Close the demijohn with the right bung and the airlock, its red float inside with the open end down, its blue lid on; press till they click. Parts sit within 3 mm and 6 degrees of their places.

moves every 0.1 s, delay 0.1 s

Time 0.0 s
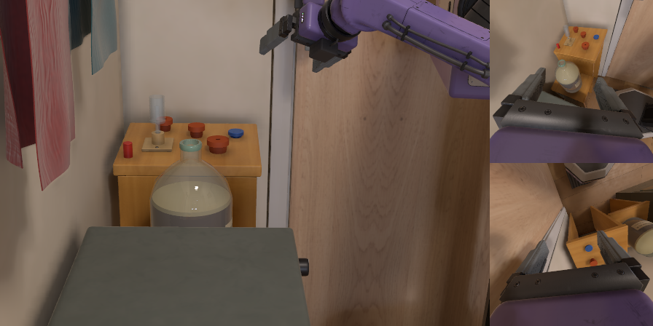C521 R544590677500600500487500401094e607480685 L521567550454555570588535531094e617563475

hold
B500500505
B500500517
B500500536
L501500498 B500500553
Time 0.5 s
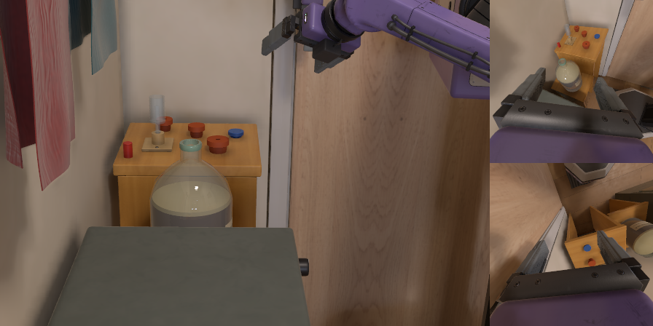C521 R542590675500600500489500401094e606480685 L523567548452555568588535533094e619563475

R500499498 B500500566
B500500572
R500500498 B500500574
B500500570
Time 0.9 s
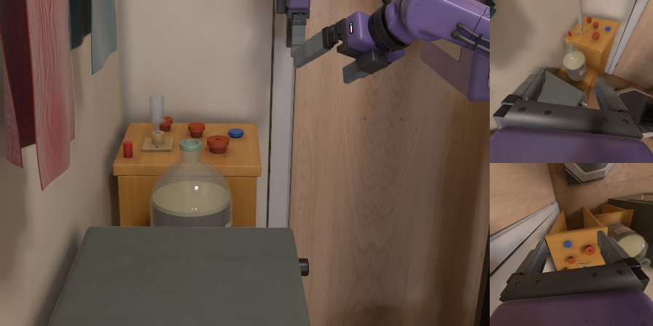C521 R532590659500600500505500400094e593480679 L533567531442555560581535546094e641563474

B500500562
R500500501 B500500548
B500500531
hold
